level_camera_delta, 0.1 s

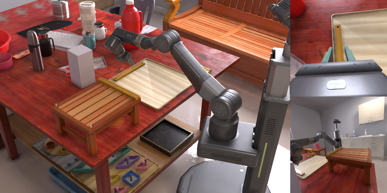R -111 1126 1993, 38 80 46, 76 0 -65, 40. Base. Camera 1201, -1 57 82, 100 1 0

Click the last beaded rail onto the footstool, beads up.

R501499500500500500500 B500500500
